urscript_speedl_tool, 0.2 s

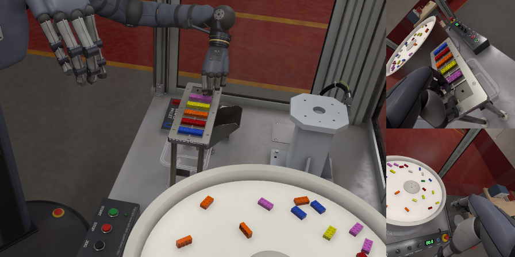R -154 340 587, 0 100 0, 68 0 -73, 96, tips 15 -12 123, 21 106 124, 4 106 125, -13 107 122, -28 104 102. L 84 749 1115, -1 100 -6, 18 7 98, 4, tips 18 -33 106, 18 -61 107, 6 -43 70, -10 -41 62, -22 -40 56. Base. Camera 1721, 4 62 78, 100 -6 0

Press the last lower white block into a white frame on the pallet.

speedl(in_tool([0.000, 0.000, 0.000, 0.00, 0.00, 0.00]), a=5) # right
rq_move(0) # right
set_thumb([0.000, 0.000, 0.000]) # right
set_index([0.000, 0.000, 0.000]) # right
set_middle([0.000, 0.000, 0.000]) # right
set_ring([0.000, 0.000, 0.000]) # right
set_little([0.000, 0.000, 0.000]) # right
speedl(in_tool([0.000, 0.000, 0.000, 0.00, 0.00, 0.00]), a=5) # left
rq_move(255) # left
set_thumb([0.001, -0.006, -0.006]) # left
set_index([0.001, 0.005, -0.006]) # left
set_middle([0.000, 0.000, 0.000]) # left
set_ring([0.000, 0.000, 0.000]) # left
set_little([0.000, 0.000, 0.000]) # left
set_base([0.000, 0.000, 0.00])
